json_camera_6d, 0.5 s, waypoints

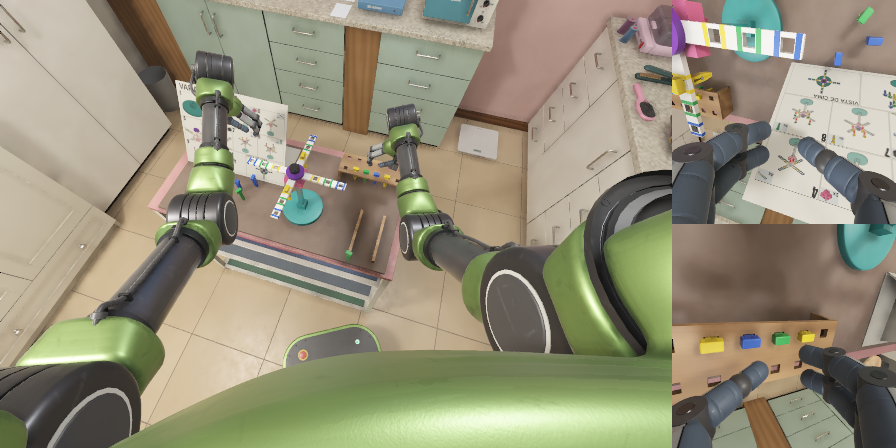R 144 -216 979, -43 21 88, -89 -26 -38, 26, tips 0 -22 145, 12 21 147, -12 21 147. L -261 -289 851, 32 27 91, -91 -17 37, 23, tips 0 21 146, 12 -19 147, -12 -19 147. Base. Camera 934, 0 -44 -90
{"right": {"position": [0.144, -0.216, 0.979], "rotation": [-0.143, 0.943, -0.300, -0.890, -0.256, -0.378], "gripper": 0.026, "thumb": [0.000, -0.022, 0.145], "index": [0.012, 0.021, 0.147], "middle": [-0.012, 0.021, 0.147]}, "left": {"position": [-0.261, -0.289, 0.851], "rotation": [-0.251, 0.948, -0.193, -0.914, -0.167, 0.371], "gripper": 0.023, "thumb": [0.000, 0.021, 0.146], "index": [0.012, -0.019, 0.147], "middle": [-0.012, -0.019, 0.147]}, "base": [0.000, 0.000, 0.000]}

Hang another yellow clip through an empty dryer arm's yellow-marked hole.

{"right": {"position": [0.165, -0.206, 0.981], "rotation": [0.491, 0.841, -0.229, -0.823, 0.361, -0.438], "gripper": 0.026, "thumb": [0.000, -0.022, 0.146], "index": [0.012, 0.021, 0.147], "middle": [-0.012, 0.021, 0.147]}, "left": {"position": [-0.261, -0.289, 0.851], "rotation": [-0.251, 0.948, -0.193, -0.914, -0.167, 0.371], "gripper": 0.023, "thumb": [0.000, 0.021, 0.146], "index": [0.012, -0.019, 0.147], "middle": [-0.012, -0.020, 0.147]}, "base": [0.000, 0.000, 0.000]}
